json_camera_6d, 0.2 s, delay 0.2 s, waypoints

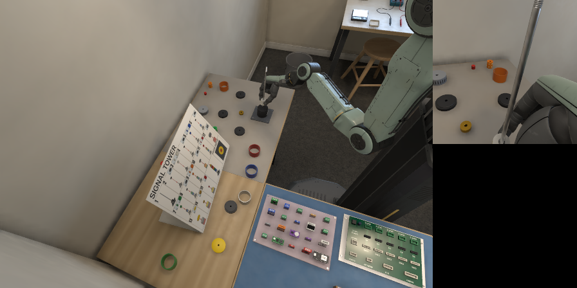R 230 -215 1160, -29 69 66, -42 -72 56, 8, tips 20 36 149, 21 73 150, 8 54 76, -13 51 68. Base. Camera 960, -9 -56 -82
{"arm": {"position": [0.230, -0.215, 1.160], "rotation": [-0.861, 0.115, -0.495, -0.417, -0.716, 0.560], "gripper": 0.008, "thumb": [0.020, 0.036, 0.149], "index": [0.021, 0.073, 0.150], "middle": [0.008, 0.054, 0.076], "ring": [-0.013, 0.051, 0.068]}, "base": [0.000, 0.000, 0.000]}

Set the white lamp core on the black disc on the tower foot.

{"arm": {"position": [0.232, -0.199, 1.183], "rotation": [-0.859, 0.115, -0.500, -0.415, -0.728, 0.545], "gripper": 0.000, "thumb": [0.022, 0.048, 0.146], "index": [0.023, 0.062, 0.147], "middle": [0.008, 0.054, 0.076], "ring": [-0.013, 0.051, 0.068]}, "base": [0.001, 0.000, 0.000]}
